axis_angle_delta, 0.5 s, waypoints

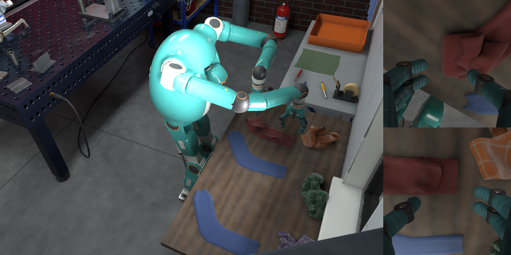R 567 -34 887, 0 0 -100, 100 -2 0, 69, tips 0 -44 146, 12 42 147, -12 43 147. L 351 54 876, 0 0 -100, 54 -84 0, 51, tips 0 35 145, 12 -34 147, -12 -33 147. Base. Camera 650 -1306 2078, -33 64 -70, 91 42 -4

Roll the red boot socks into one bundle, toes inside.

right position: 0.0 -1.7 0.0; gripper: 5.8; thumb: 0.0 0.5 0.0; index: 0.0 -0.5 0.0; middle: 0.0 -0.5 0.0
left position: 0.0 -0.2 -1.4; rotation: 0.70 0.71 0.01 0.1; gripper: 4.1; thumb: 0.0 -0.4 0.0; index: 0.0 0.3 0.0; middle: 0.0 0.3 0.0
